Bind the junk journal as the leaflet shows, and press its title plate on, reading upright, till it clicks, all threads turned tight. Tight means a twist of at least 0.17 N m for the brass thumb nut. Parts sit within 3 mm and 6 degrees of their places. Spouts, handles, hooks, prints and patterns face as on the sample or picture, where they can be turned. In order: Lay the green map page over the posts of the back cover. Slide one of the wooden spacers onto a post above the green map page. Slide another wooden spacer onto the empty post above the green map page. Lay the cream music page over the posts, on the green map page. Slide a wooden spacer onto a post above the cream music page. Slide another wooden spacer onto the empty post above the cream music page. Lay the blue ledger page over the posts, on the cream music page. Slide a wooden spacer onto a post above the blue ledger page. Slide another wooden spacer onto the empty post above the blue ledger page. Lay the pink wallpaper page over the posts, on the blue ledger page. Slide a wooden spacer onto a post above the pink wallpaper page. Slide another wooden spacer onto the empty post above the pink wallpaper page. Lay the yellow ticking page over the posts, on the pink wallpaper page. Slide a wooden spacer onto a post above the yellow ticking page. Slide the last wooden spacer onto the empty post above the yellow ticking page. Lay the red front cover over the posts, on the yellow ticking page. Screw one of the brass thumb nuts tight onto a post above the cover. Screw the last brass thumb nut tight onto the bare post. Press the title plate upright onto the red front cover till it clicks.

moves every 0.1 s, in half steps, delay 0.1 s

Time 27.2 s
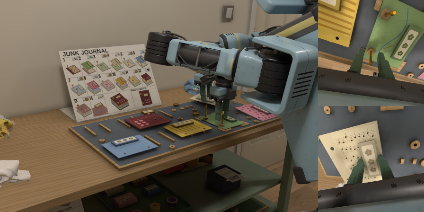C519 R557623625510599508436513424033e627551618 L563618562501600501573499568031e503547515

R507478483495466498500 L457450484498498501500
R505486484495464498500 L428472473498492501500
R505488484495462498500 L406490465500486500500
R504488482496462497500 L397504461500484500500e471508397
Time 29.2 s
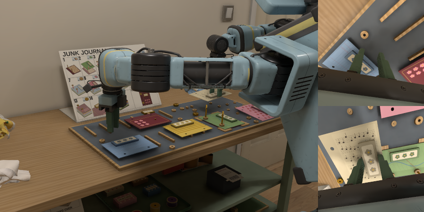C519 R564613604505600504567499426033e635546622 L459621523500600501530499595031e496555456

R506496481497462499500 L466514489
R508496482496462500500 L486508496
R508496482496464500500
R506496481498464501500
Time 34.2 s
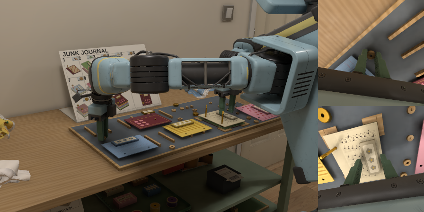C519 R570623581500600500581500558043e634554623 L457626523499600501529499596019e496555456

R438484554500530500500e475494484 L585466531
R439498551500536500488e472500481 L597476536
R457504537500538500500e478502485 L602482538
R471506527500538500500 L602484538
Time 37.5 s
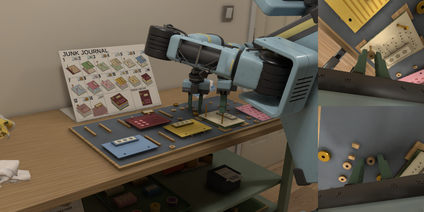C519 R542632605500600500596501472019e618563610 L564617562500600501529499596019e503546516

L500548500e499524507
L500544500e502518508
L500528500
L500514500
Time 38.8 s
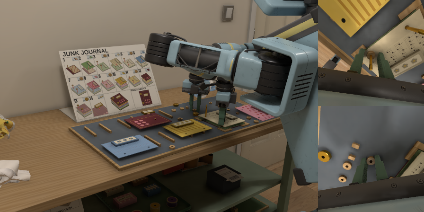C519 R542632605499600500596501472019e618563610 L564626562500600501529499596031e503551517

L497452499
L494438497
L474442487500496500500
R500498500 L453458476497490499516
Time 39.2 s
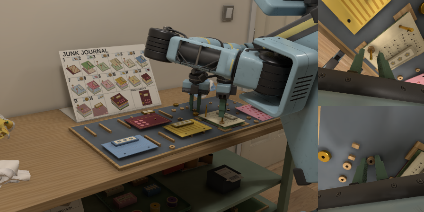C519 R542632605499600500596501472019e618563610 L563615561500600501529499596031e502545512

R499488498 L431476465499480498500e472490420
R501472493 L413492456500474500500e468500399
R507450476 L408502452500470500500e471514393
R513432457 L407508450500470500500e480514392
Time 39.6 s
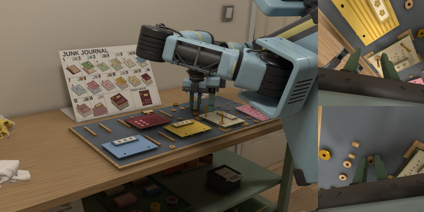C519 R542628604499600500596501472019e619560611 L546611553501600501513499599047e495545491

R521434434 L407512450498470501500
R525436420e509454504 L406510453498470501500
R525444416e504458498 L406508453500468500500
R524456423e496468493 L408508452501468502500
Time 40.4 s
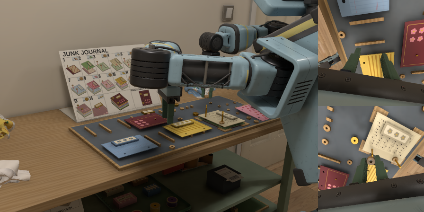C519 R550608578499600500596501472019e621547612 L505615532500600501467499594047e497554453

R500500500499500498500 L406510453500468500500
L407510455500470500500
L414512458499476503500
L424514461499482503500
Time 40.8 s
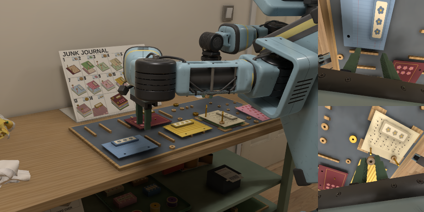C519 R550608578500600500596500472019e620547611 L484617521501600501446499584047e500557444

L449516473500490500500
L472514486
L488508495
hold
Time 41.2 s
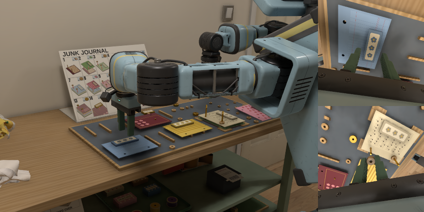C519 R550608578500600500596500472019e620547611 L474620516501600501441499581047e500558443

hold
hold
hold
R500510500 L500510500
R500522500 L500522500
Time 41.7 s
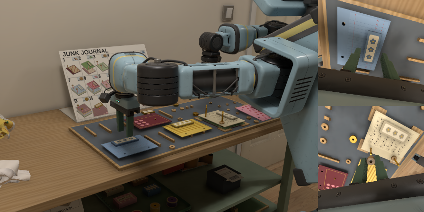C519 R550608578500600500596500472019e620547611 L474620516500600501441499581047e500558443

R499530498 L499528498499500503500
R499532498 L499528498
R500526500501500502500 L500522500
R500520500 L500514500500500500482e496496502
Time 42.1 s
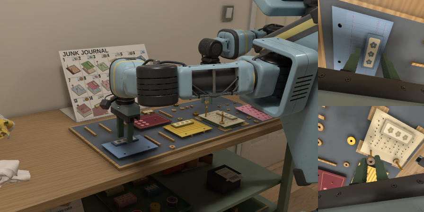C519 R550615578500600500596500472019e620551612 L474627516499600501441499581047e500559443

R500526500 Le499494503
R500536500
R500546500 L500502500
R500548500
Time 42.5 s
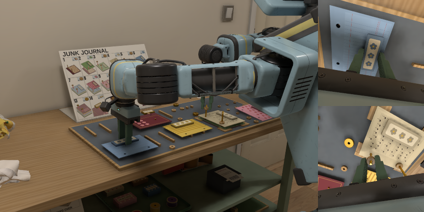C519 R550623578500600500596500472019e620556612 L474628516499600501441499581033e500558444

R500536500
R500520500e500508500
R500510500e496498497
hold
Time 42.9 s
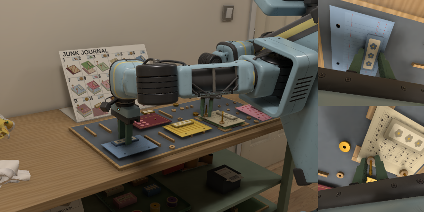C519 R551628578500600500596500472019e619558611 L474628516499600501441499581033e500558444

hold
hold
R500502500500500500513
hold
hold
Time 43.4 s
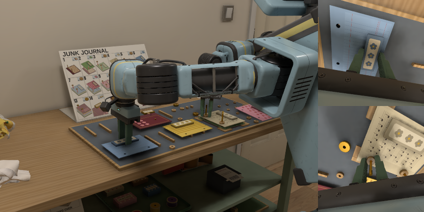C519 R551628578500600500596500472031e619558611 L474628516499600501441499581033e500558444

hold
R500492500 L501494502
R500480500 L505484504
R500458500 L519474515500502500500
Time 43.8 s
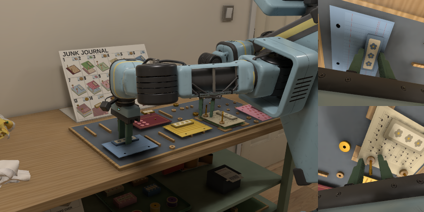C519 R550626578500600500596500472032e619557611 L474626516499600501441499581033e500558444

R500438500 L542468527500508500500
R513434507500502500500 L560468540500518500500
R535446518500504500500 L571476548500528500500
R558466532498506501500e555470543 L575484550499536498500e483484536
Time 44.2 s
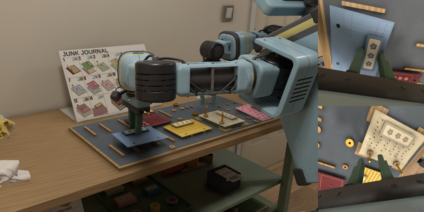C519 R554614579500600500595501470032e623550614 L486620524499600501452499588033e498556448

R578486544498510501500 L575488550499538498500e485482544
R591502551499512498500 L572488549500538500500e487484548
R597512552499514498500 L574488548500536500500e487486551
R597516552499514498500 L572488549502536499500e489486559
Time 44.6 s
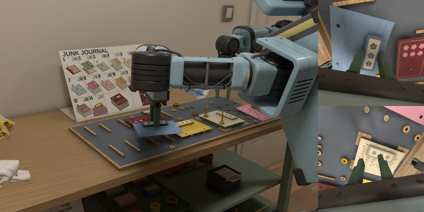C519 R570612589499600500593501463032e636547623 L501618534499600501476499597033e496554455

R596516550499512498500 L571490548499538498500e490482560
R594514551502512499500 L571490548499538498500
R595514553502514499500 L572490549500538500500
R591516551499512498500 L572490549500538500500
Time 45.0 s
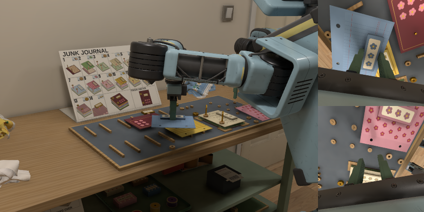C519 R591616600499600500589501454032e658548632 L517615545500600501504499600033e494550469

R586520544499510498500e594510510 L571488548502536499500
R567520534499508498500e573508504 L571490548502536499500e509482579
R542518523e546508500 L571490548500536500500e513476582
R520512512 L571488548500538500500
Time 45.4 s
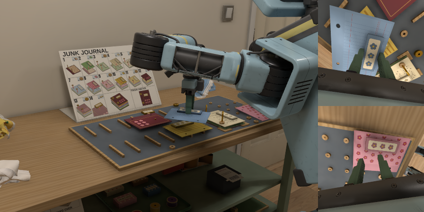C519 R608620609500600499585500448032e680551635 L535613557499600501535499594033e495545491

R507506505 L572490549499538498500
L571490548499536498500
L572488549502536499500
L572490549502538499500e535490577
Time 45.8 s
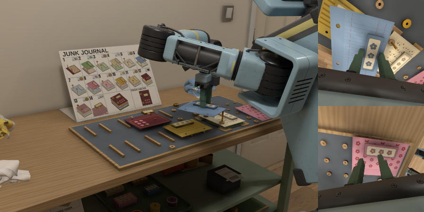C519 R609621610500600499585499448032e682552635 L551610567500600501560499580033e500544509

L572490549500538500500e543486579
L572492549500532500500
L571498548502526499500
L558506539502518499500
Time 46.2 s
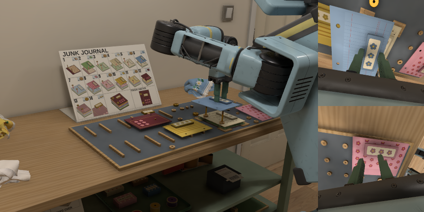C519 R609621610500600499585499448032e681551635 L567609578501600501578499562033e510542526

L537512526
L517512511500502500500
L505506504
hold
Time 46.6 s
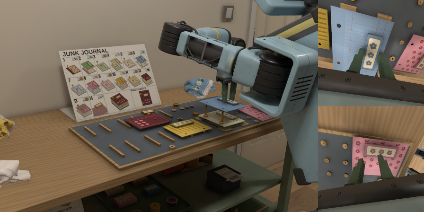C519 R609621610500600499585499448032e681551635 L573611582501600501581499559033e514544531

hold
hold
L499506498
L499514498
L500520500
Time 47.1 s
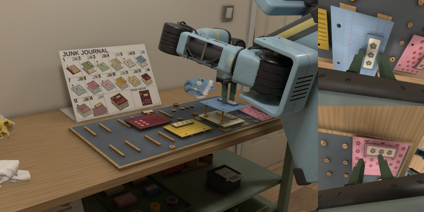C519 R609621610500600499585499448032e681551635 L572612582501600501581499559033e514545531

L500526500
L500538500501500502500
L500548500e505518509
L500540500
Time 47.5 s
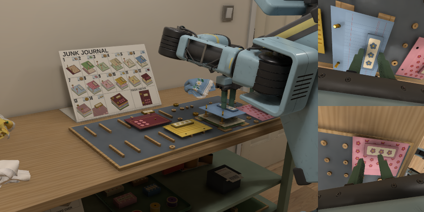C519 R609621610500600499585499448032e681551635 L573620582500600501581499559033e514549533

R500500500 L499524498
L499510498
hold
L500502500
hold
L500502500500500500510
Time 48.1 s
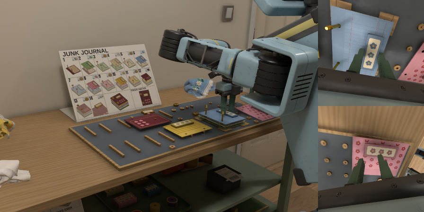C519 R609621610500600499585499448032e681552635 L572623582500600501581499559033e514550533

hold
hold
hold
L500498500
L500486500
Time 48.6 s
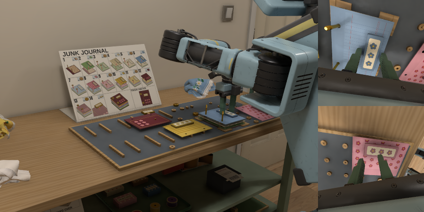C519 R609621610500600499585499448032e681552635 L572624582500600501581499559043e514550533

L498472501
L496454497
L493442492
L478448476497502499500
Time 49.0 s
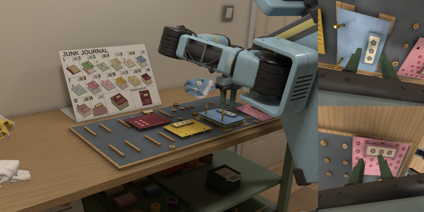C519 R609621610500600499585499448032e681552635 L572616581500600501581499559043e514547532

R498500496 L462466455497506499488
R492502486 L444486435497510499500e452490428
R485502472 L436502423495514498500e447498415
R471502447 L431512419495514498500e450508409
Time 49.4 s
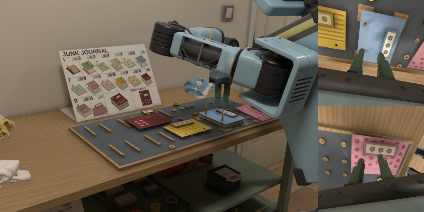C519 R608621607500600499585499448032e679552635 L560610568501600499585500553031e504543516

R459506424 L431516419495514498500e454514402
R456510415 L431516419495516498500e461516398
R458512418 L431516419495516498500e469518396
R472514440 L433516418493514499500e477522394
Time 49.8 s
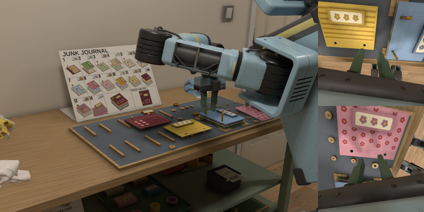C519 R599623590500600499585499448032e661552633 L545614550502600496590500543031e495547494

R484514466 L434516420495514498500e486516391
R492510486 L434516420495516498500
L432514421495516498500
L432516421495514498500
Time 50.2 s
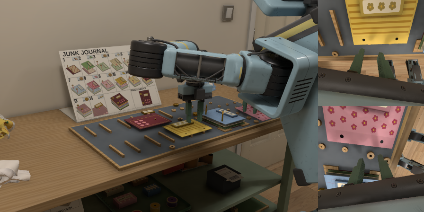C519 R596625585500600499585499448032e656554632 L530617532502600492595500532031e493552469

L432518421495514498500
L438518427495512498500
L447520436496510497500
L463520457
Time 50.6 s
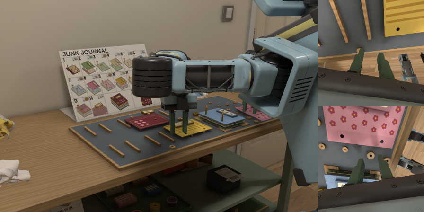C519 R596625585500600499585499448032e656554632 L516621516503599489597499523031e498557447

L479516477
L491510491
hold
hold
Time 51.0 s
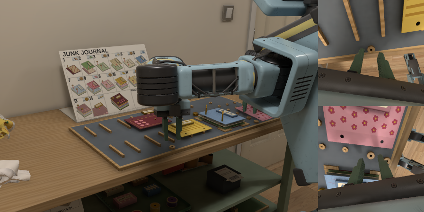C519 R596625585500600499585499448032e656554632 L513624513503599488597499523031e500558443

hold
R500510500
R500520500503502501500
R500526500
R499526498
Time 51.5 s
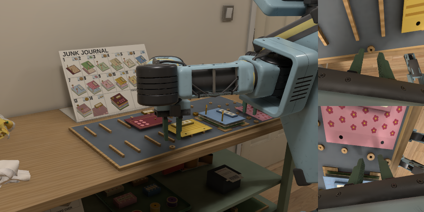C519 R596628585500600500585500447032e655556632 L513624513503599488597500523031e500558444

R500522500
R500516500
hold
hold
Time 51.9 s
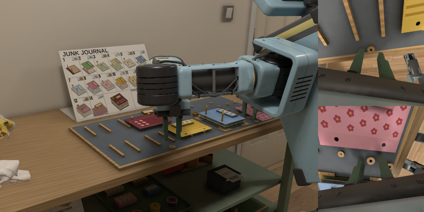C519 R596632585500600500585500447032e655558632 L513624513503599488597500523031e500558444

R500500500500500500468
hold
hold
hold
